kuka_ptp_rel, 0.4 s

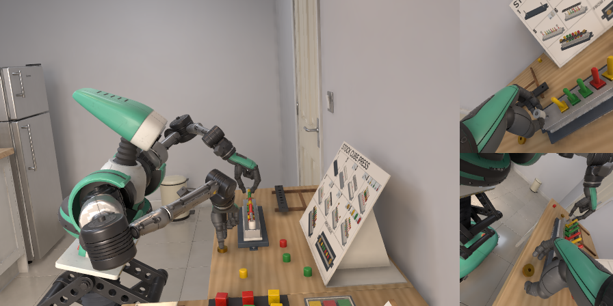R joints 119 77 -91 128 123 -68 -42, 393 -159 40, 0 0 -100, -1 100 0, 53, tips 15 12 125, 24 81 126, 7 81 125, -10 40 66, -22 39 59. L joints 143 59 -106 132 77 -80 73, 481 149 91, 2 4 -100, -100 0 -2, 11, tips 15 -34 124, 23 -62 125, 6 -58 125, -10 -42 56, -22 -42 51. Torso joints 131. Base. Camera 468 -1352 544, -3 98 -21, 100 1 -7

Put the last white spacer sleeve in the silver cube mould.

R: PTP_REL {A1 -0.11, A2 -0.03, A3 -0.08, A4 -0.03, A5 -0.07, A6 0.08, A7 -0.06}
R: GRIP(53.7)
L: PTP_REL {A1 -0.69, A2 0.18, A3 -3.32, A4 1.71, A5 -3.77, A6 2.14, A7 2.41}
L: GRIP(0.0)
